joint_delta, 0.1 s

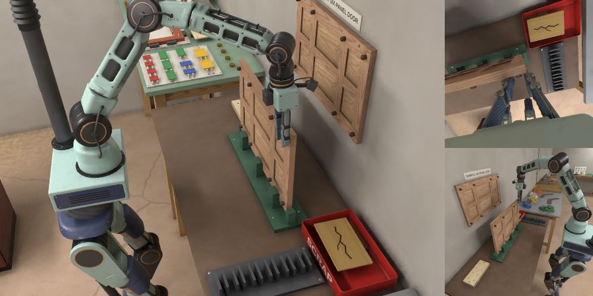R joints -10 31 -37 82 21 71 -33, 563 -140 1128, 5 1 -100, 6 -100 -1, 26. Torso joints 409. Base. Camera 198 -1180 1953, 14 77 -62, 98 -21 -5

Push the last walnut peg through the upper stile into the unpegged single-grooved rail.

R494483497524493492498500
